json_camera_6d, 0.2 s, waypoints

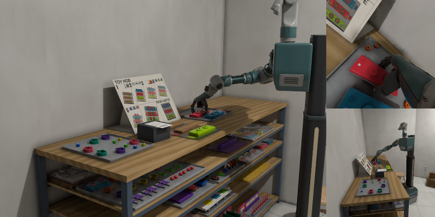R 227 28 2225, 1 98 20, -84 -10 53, 64, tips 15 7 124, 24 86 126, 7 86 125, -10 40 66, -21 39 60. Base. Camera 484, 0 -98 -20
{"arm": {"position": [0.227, 0.028, 2.225], "rotation": [-0.543, 0.167, -0.823, -0.840, -0.101, 0.533], "gripper": 0.064, "thumb": [0.015, 0.007, 0.124], "index": [0.024, 0.086, 0.126], "middle": [0.007, 0.086, 0.125], "ring": [-0.010, 0.040, 0.066], "little": [-0.021, 0.039, 0.060]}, "base": [0.000, 0.000, 0.000]}

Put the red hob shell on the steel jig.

{"arm": {"position": [0.227, 0.027, 2.225], "rotation": [-0.543, 0.167, -0.823, -0.840, -0.101, 0.533], "gripper": 0.056, "thumb": [0.015, 0.011, 0.124], "index": [0.024, 0.081, 0.126], "middle": [0.007, 0.081, 0.125], "ring": [-0.010, 0.040, 0.066], "little": [-0.021, 0.039, 0.060]}, "base": [0.000, 0.000, 0.000]}
